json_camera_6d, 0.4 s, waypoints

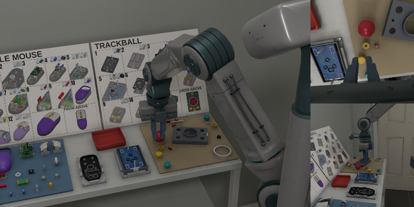R 10 98 1627, 2 84 54, 98 -12 15, 15. Camera 1857, -2 -84 -54
{"arm": {"position": [0.010, 0.098, 1.627], "rotation": [-0.192, -0.523, 0.830, 0.981, -0.117, 0.153], "gripper": 0.015}}

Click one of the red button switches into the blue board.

{"arm": {"position": [0.043, 0.098, 1.646], "rotation": [-0.694, -0.375, 0.615, 0.720, -0.383, 0.579], "gripper": 0.015}}
